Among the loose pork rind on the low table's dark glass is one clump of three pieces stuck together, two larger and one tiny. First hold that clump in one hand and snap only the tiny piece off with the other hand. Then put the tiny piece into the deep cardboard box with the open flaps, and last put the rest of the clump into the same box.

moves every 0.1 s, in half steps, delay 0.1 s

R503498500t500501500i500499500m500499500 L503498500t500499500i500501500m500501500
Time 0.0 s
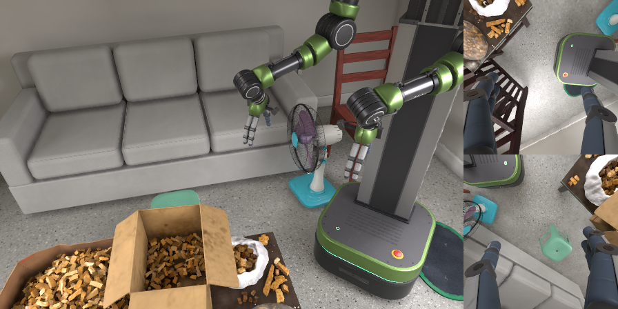C537 R516679521500600500443500418126t500425646i512574647m488574647e581593538 L589666455500600500557500582126t500575645i512426647m488426647e657588470

R502494496500496500500t500509500i500491500m500491500 L497494500501498501500t500491500i500509500m500509500
R500490492497492500500t500512500i500488500m500488500 L489488500504494504500t500488500i500512500m500512500
R495480483497482500500t500511500i500489500m500489500 L472474496508488509500t500489500i500511500m500511500
R493470471494472500500t500510499i500490499m500490499 L454460494514482515500t500489500i500511500m500511500
R490458463494464500500t500511500i500489500m500489500 L439446491518478516500t500489500i500511500m500511500
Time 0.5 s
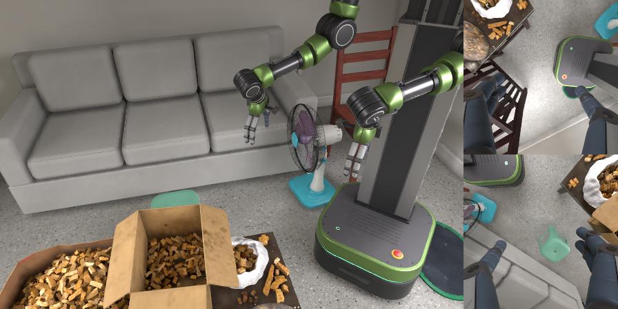C537 R516678521500600499445500416112t500435646i512564647m488564647e581593538 L587664455499600501556499583113t500566646i512436647m488436647e656588469

R489454459492460500500t500511500i500489500m500489500 L432436489521474519500t500489500i500511500m500511500
R490450457493458498500t500512500i500488500m500488500 L431430488522474521500t500489500i500511500m500511500
R490448457493458498500t500511500i500489500m500489500 L431424485523474522500t500489500i500511500m500511500
R493446457493458498500t500511500i500489500m500489500 L433420483525474521500t500489500i500511500m500511500
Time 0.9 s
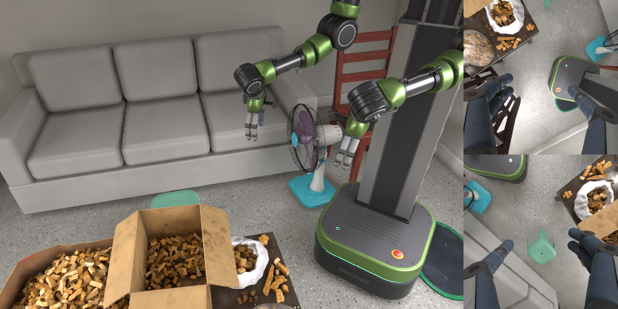C537 R514671513502600495467496406084t500449646i512550647m488550647e582593537 L575654453487598512542494590085t500551646i512450647m488450647e653585465

R494446459493458498500t500501500i500499500m500499500 L434414482525474521500t500489500i500511500m500511500
R496444457493458498500t500511499i500492499m500492499 L434410482526474519500t500489500i500512500m500512500
R496442457494458500500t500504500i500496500m500496500 L437406482526474519500t500488500i500512500m500512500
R496440457494458500500t500505500i500495500m500495500 L438402481528474521500t500488500i500512500m500512500
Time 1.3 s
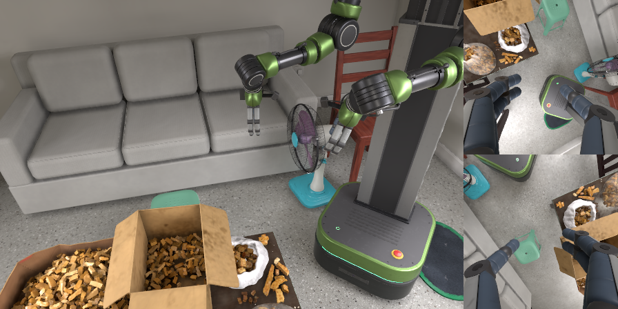C537 R512661506505600492492492401067t500457646i512542647m488542647e582593536 L562639450472593523529485595059t500538646i512463647m488463647e649582461

R497438459494458500500t500511498i500491499m500491499 L441400481528476521500t500498499i500502499m500502499
R497436459494458500500t500500499i500499500m500499500 L443398480528476521500t500488497i500509498m500509498
R499436460494458500500t500498500 L444396478528478521500t500495500i500505500m500505500
R500434459496458501500 L447396478529478519500t500490498i500508499m500508499
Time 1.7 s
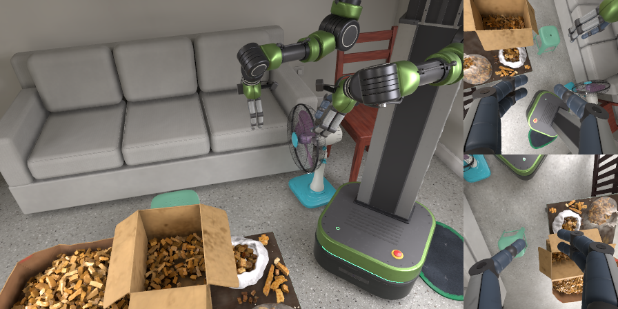C537 R511651498507599490517489402049t500467645i512534646m488534646e583593534 L551622447458584533517472594040t500529645i512472646m488472646e646579456

R501434460497458500500 L447394475529478519500t500480492i500517495m500517495
R504432461499458501500 L448394477528478518500t500496499i500503499m500503499
R506430462499458501500 L448392477528478518500t500506503i500497502m500497502
R507430463497458503500 L450392478529476519500t500512505i500492503m500492503
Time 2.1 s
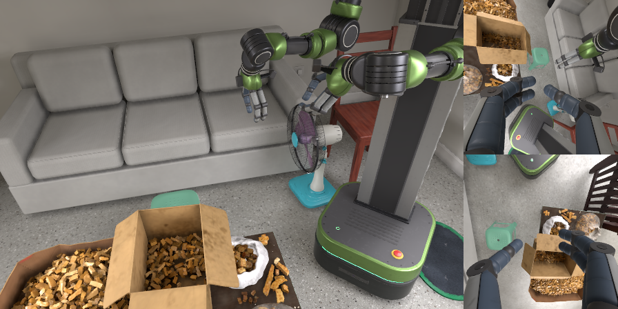C537 R511640491510599490542487410057t500462645i512536647m488536647e582592532 L540604443444573540509458590009t500512640i512485643m488485643e643575452

R508430465497456503500 L450392478529476519500
R510430469497456503500 L451394480529478519500
R511428471498456504500 L451394480529478519500
R511428471498458504500 L450394481529478519500
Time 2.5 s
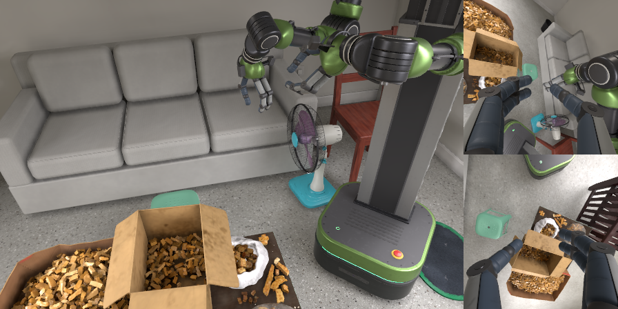C537 R511629485510599492561487422057t500462645i512536647m488536647e582592530 L532587439433561542502445583028t500523645i512478646m488478646e641572449

R512426469500456506500 L451394483529476519500
R512426469500456506500 L451394485528478518500
R514426468498456507500 L452396487528478518500
R515424467498456507500 L452398490528480518500
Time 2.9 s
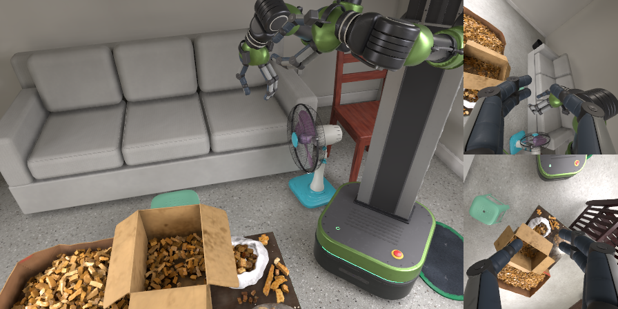C537 R513615479509599494582489444057t500462645i512536647m488536647e581591527 L521566436420544541498430571029t500524645i512478646m488478646e638569447

R517424465501456507500 L454398491528478518500
R518424464503458509500 L455400490525478518500
R520422463503458509500 L455398490525478518500
R521424464503458509500 L456400491526480517500
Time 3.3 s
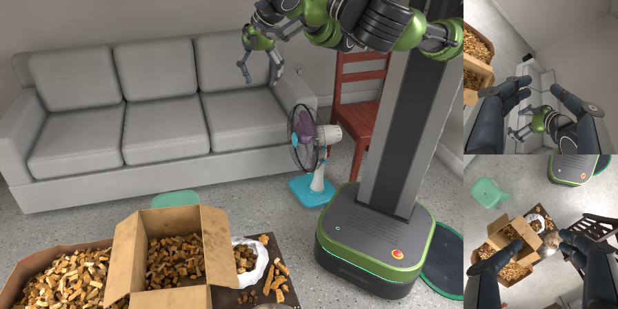C537 R515604474507600496593492464057t500462645i512536647m488536647e580590523 L513550434412530537498420560029t500524645i512478646m488478646e634566447

R523424463503458509500 L458404493525480515500
R520436468504464507500 L465416494522482512500
R516450477503474506500 L476436498517486509500
R512470486501484504500 L487460498511492506500
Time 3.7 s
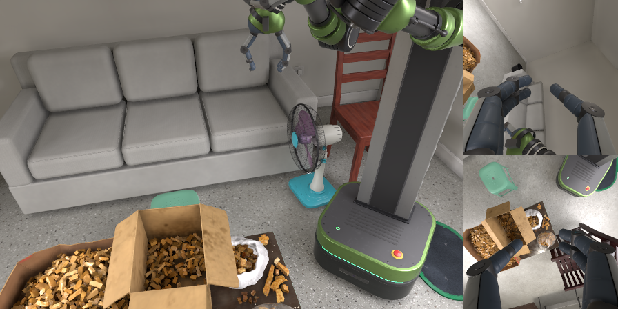C537 R518589467501600499600499492057t500462645i512536647m488536647e578588518 L504532432406516529499411545029t500524645i512478646m488478646e629562448

R507484493 L497480500
L501492501
hold
hold
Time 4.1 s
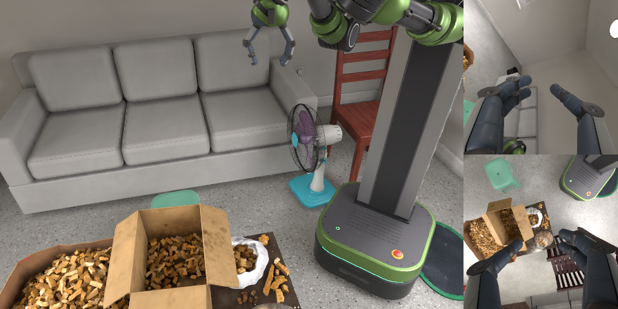C537 R519586465500600500600500499057t500462645i512536647m488536647e578587516 L501526431404512527500409541029t500524645i512478646m488478646e628561449

hold
hold
R504498502 L506498500
R507496502 L508496500
L510496502
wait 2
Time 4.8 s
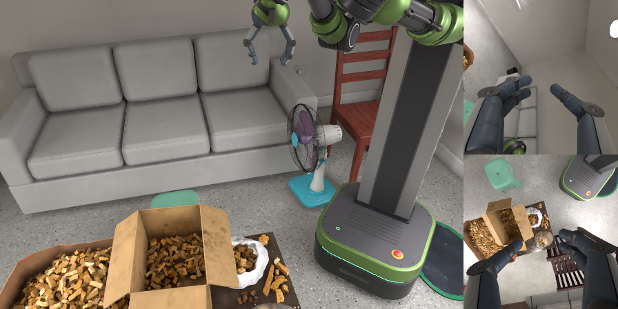C537 R520586465500600500600500498057t500462645i512536647m488536647e578587516 L502526431404512526500409541029t500524645i512478646m488478646e628561449

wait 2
R503502500 L503502500
R503508500e497508497 L504508502e499506499
R504518502e497518497 L504516502e499516499
R504526502e497528497 L504526502e499528499
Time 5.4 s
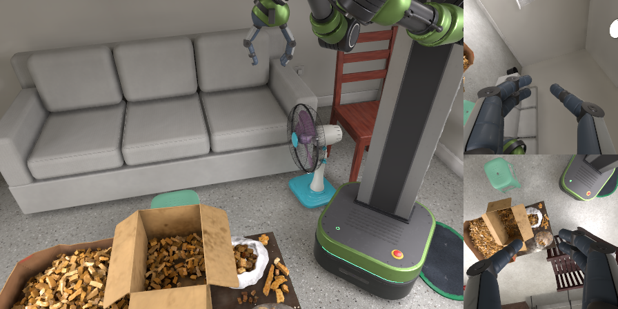C537 R520586465500600500600500498057t500462645i512536647m488536647e578587516 L502527431404512527500409541029t500524645i512478646m488478646e628562449

R504534502e497536497 L503534500e497536497
R503544500e497544497 L503544500e499544499
R503552500e499550499 L504552502e499550499
R503560500e501554501 L504558502e500552500
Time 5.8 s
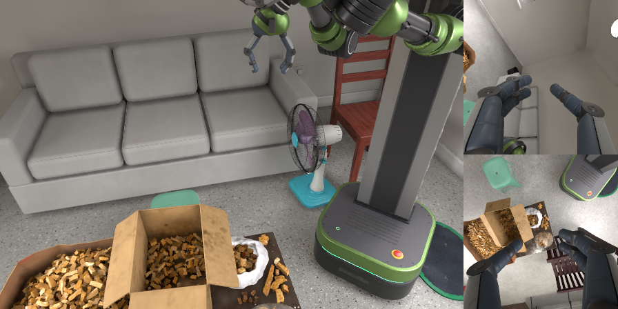C537 R520592465500600500600500498057t500462645i512536647m488536647e578594516 L502533431404512526500409541029t500524645i512478646m488478646e628568449

R503562500e503554503 L504560502e501554499
R504560502e501554501 L504558502e500552500
R504554502e499552499 L506552500e499550499
R504550502e497550497 L506550500e499550499
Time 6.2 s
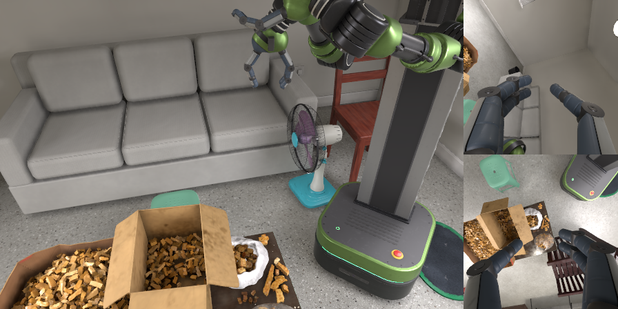C537 R520603465500600500600500498057t500462645i512536647m488536647e578603517 L502544432404512526500409541029t500524645i512478646m488478646e629578449

R503548500e497550497 L504550499e499550499
R503550500e497550497 L503550500e499550499
R503548500e497550497 L503548500e499550499
R503550500e497550497 L504548502e499550499
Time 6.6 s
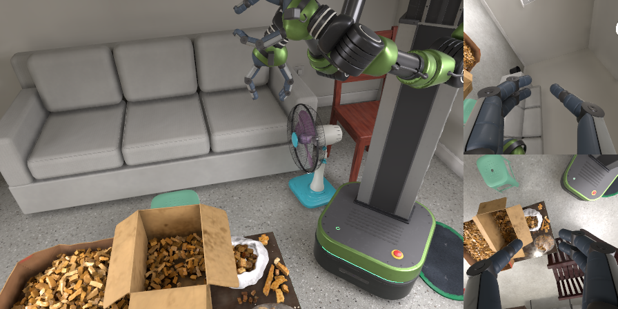C537 R520611465500600500600500498057t500462645i512536647m488536647e578613517 L502552431404512526500409541029t500524645i512478646m488478646e629587449

R504548502e497550497 L504548502e499550499
R504552502e499552499 L504550502e499550499
R503550503e497552497 L504550502e499550499
R501552501e497552497 L504552502e499550499
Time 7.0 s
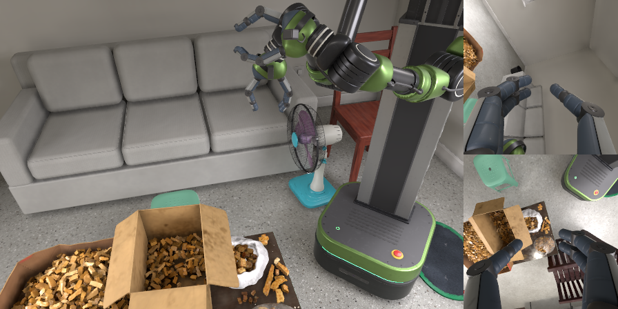C537 R520620465500600500600500498057t500462645i512536647m488536647e578622516 L502561431404512526500409541029t500524645i512478646m488478646e629596449

R503550500e497550497 L504550502e499550499
R503552500e499550499 L503552500e499550499
R503550500e497550497 L503550500e499550499
R503552500e497552497 L503550500e499550499
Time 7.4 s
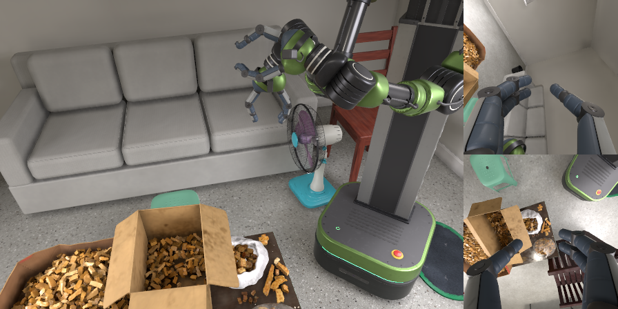C537 R520631465500600500600500498057t500462645i512536647m488536647e578631516 L502571432404512526500409541029t500524645i512478646m488478646e629605449

R503552500e497552497 L504550502e499552499
R503552500e499552499 L504552502e499552499
R503548500e497550497 L504550502e499550499
R504548502e497550497 L504548502e499550499
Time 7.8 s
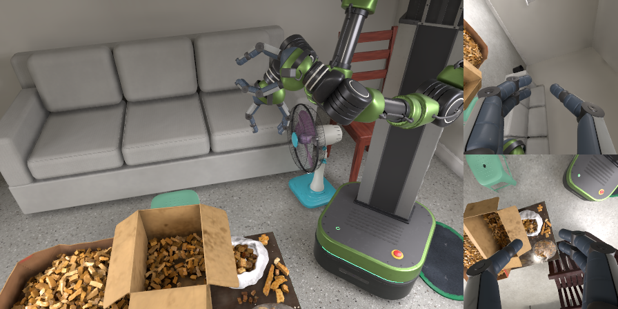C537 R520640465500600500600500498057t500462645i512536647m488536647e578640516 L502581432404512526500409541029t500524645i512478646m488478646e629615449

R504550502e499552499 L503550500e499550499
R503552500e499552499 L503550500e499550499
R501552501e499552499 L503550500e499550499
R501550501e497550497 L504550502e499550499
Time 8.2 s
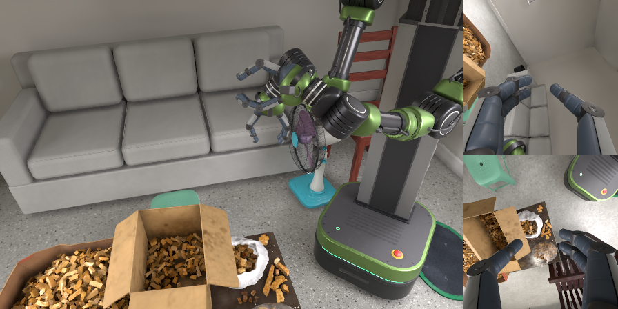C537 R520648465500600500600500498057t500462645i512536647m488536647e578650516 L502589432404512526500409541029t500524645i512478646m488478646e629624449

R501550501e499550499 L504550502e499550499
R503548500e497550497 L504550502e499550499
R503550500e497550497 L503550500e499550499
R503548500e497550497 L503548500e499550499
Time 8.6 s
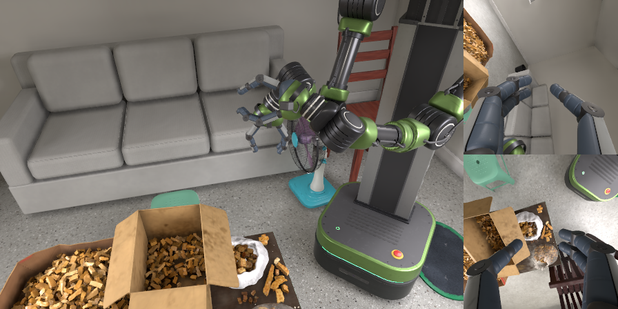C537 R520658465500600500600500498057t500462645i512536647m488536647e578659516 L502599432404512526500409541029t500524645i512478646m488478646e629633449

R503544500e496548496 L503542500e497548497
R503534500e493544493 L504534502e497544497
R503524500e495532494 L504524502e497532497
R503514500e496520496 L504514502e499520499
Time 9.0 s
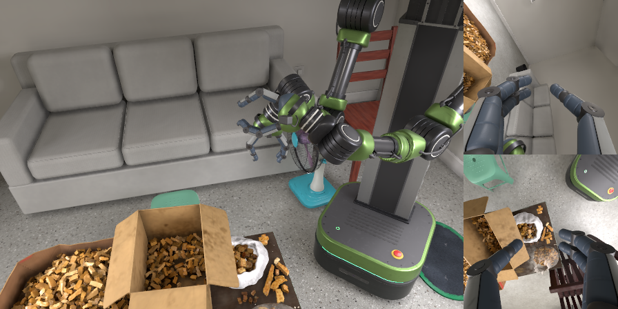C537 R520666465500600500600500498057t500462645i512536647m488536647e578667516 L502606431404512526500409541029t500524645i512478646m488478646e628642449

L503506500
hold
hold
hold
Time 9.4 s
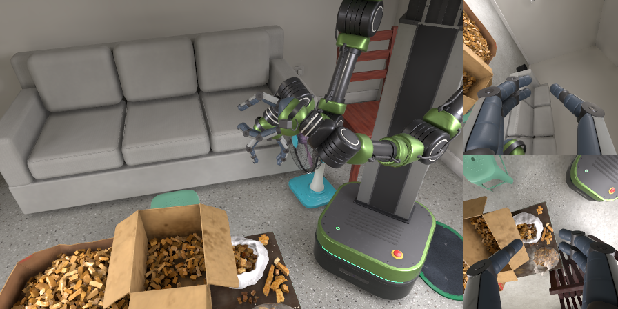C537 R520668465500600500600500499057t500462645i512536647m488536647e577670515 L502609432404512527500409541029t500524645i512478646m488478646e628644449

R501504501 L504502502
R501508501e500508500 L504508502e500508500
R503516500e499516499 L504516502e500516500
R503526500e497526497 L503526500e499526499
R503534500e497536497 L503534500e499534499
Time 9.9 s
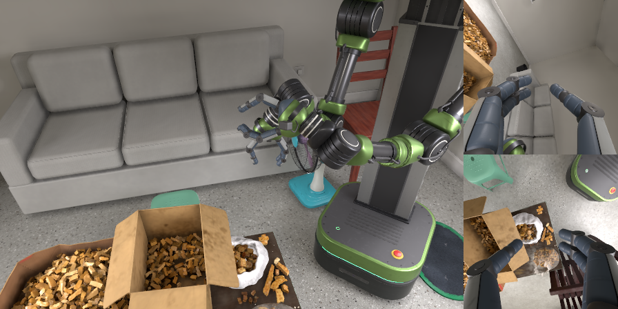C537 R520669465500600500600500498057t500462645i512536647m488536647e578671516 L502610432404512526500409541029t500524645i512478646m488478646e628646449

R503544500e499544499 L503542500e499544499
R503552500e500550500 L503550500e500550500
R503560500e503554503 L503558500e500554500
R501564501e504556504 L503564500e503556500
